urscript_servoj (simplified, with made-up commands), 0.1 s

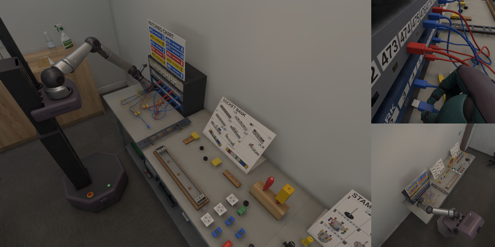R joints -33 80 -23 64 138 -40 -12, 711 84 853, 57 -1 -82, -4 -100 -1, 4, tips 17 32 125, 16 57 125, 7 45 64, -10 43 57, -21 41 52. Torso joints 801. Base. Camera 135 -1226 1842, 41 58 -70, 83 -55 2
servoj([-0.5824, 1.3966, -0.3998, 1.1151, 2.4095, -0.6988, -0.2087])
rq_move(246)
set_thumb([0.017, 0.032, 0.125])
set_index([0.016, 0.057, 0.125])
set_middle([0.007, 0.045, 0.064])
set_ring([-0.010, 0.043, 0.057])
set_little([-0.021, 0.041, 0.052])
set_torso([0.801])
set_base([0.000, 0.000, 0.0000])

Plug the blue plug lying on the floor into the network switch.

servoj([-0.5625, 1.4030, -0.3855, 1.0881, 2.4086, -0.7031, -0.2369])
rq_move(255)
set_thumb([0.017, 0.041, 0.123])
set_index([0.017, 0.048, 0.123])
set_middle([0.006, 0.045, 0.064])
set_ring([-0.010, 0.043, 0.056])
set_little([-0.021, 0.041, 0.051])
